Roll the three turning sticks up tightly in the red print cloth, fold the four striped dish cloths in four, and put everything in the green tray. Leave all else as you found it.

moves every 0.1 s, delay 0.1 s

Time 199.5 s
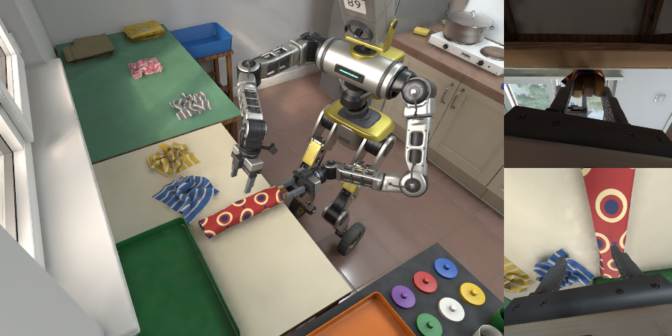C546 R495709428478597488553502415076e504650506 L531724435412501452547481414047e641705428

R506507483499502500500 L499504503506500505500
R505506484499503500500 L499503502506500505500
R505505486 L499503502506500505500
R503504490499502500500 L499502502506501504500
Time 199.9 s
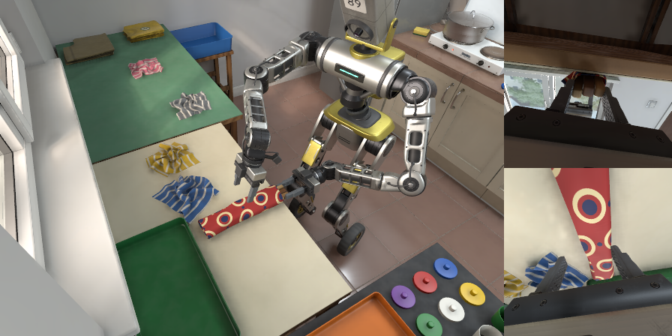C546 R498711421477597488550501414076e511652499 L531726435413500451548493413047e640707430

R502503494499502499500 L499502501506501504500
R501501497500502500500 L500501501504500502500
hold
R500500500500500500500
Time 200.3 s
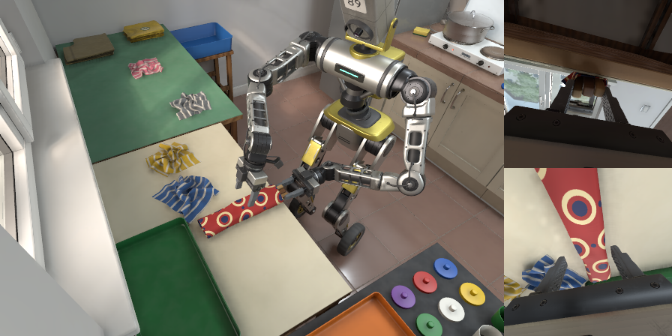C546 R498712419477597488548500412076e513653497 L531726436413500452548500413047e641707430

hold
hold
hold
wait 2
R500507499500500500508
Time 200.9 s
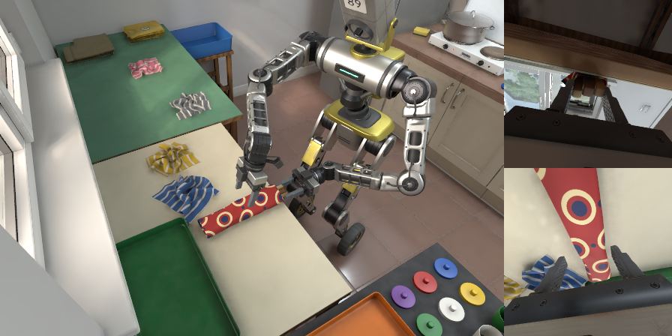C546 R498712419478597488548500412076e513653498 L531727436412500452548500412047e641707430

R500515498500500500516
R500522498
R500523498
R500522498
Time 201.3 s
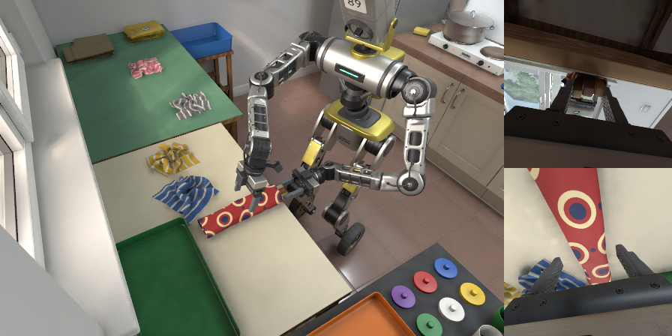C546 R498719418478597488548500412092e515657496 L531727436412500452548500412047e641707430

R500520498
R500518499
R501516499
R500512499
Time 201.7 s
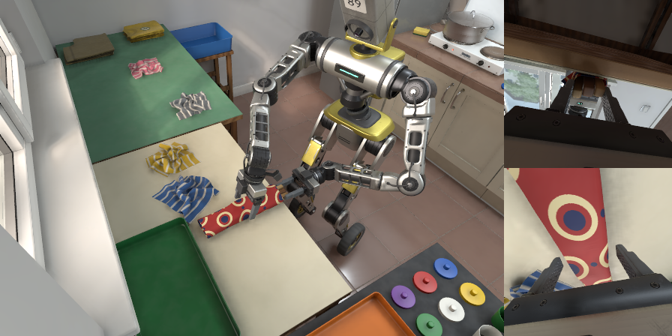C546 R498727418478597488548500413092e518661495 L531727436412500452548500412047e641707430

R500508500
R500504500
hold
hold
